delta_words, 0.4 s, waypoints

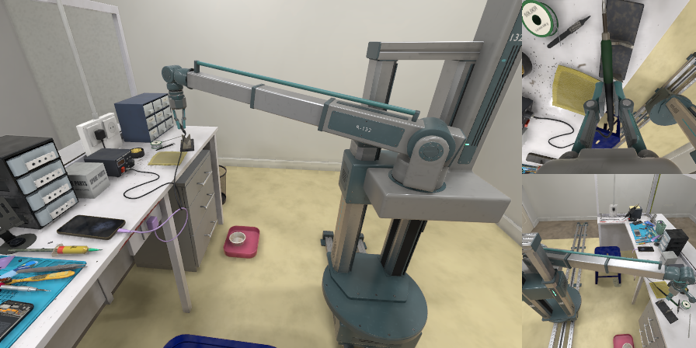R -380 354 1150, 0 100 0, 90 0 43, 11. Base. Camera 476, 0 47 88, 100 0 0

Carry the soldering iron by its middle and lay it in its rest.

R left 1 tipaway 0 close 11 B485501500
